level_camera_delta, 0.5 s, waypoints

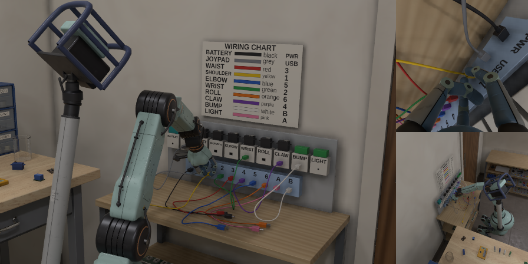R 40 576 1803, 26 86 45, 48 -52 71, 25, tips 0 27 101, 11 9 148, -14 14 149. Base. Camera 652, 0 22 98, 100 -1 0

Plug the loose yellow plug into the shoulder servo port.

R497497495501499500488t500500500i499495498m508485495 B500500500
